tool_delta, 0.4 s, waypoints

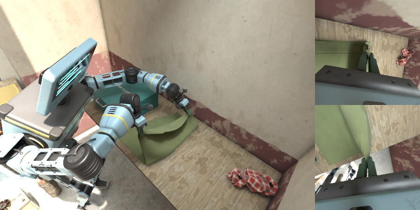R -71 691 552, 21 97 -11, 60 -22 -77, 5. L 233 807 828, 58 79 -19, 45 -50 -74, 7. Base. Camera 924, 1 66 75, 100 -2 0

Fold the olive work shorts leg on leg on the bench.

R492444508493506494501 L499482496500499499499 B500500500
